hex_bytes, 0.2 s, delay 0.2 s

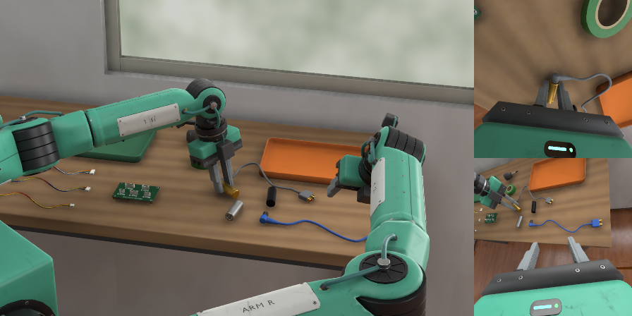R 231 761 1250, -21 76 62, 97 21 7, 60. L -5 894 1497, 20 98 -2, 74 -14 66, 19. Camera 1736, 1 48 87, 100 -3 0

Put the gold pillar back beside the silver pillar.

8008008008008008007387FF7F780B800800800B11
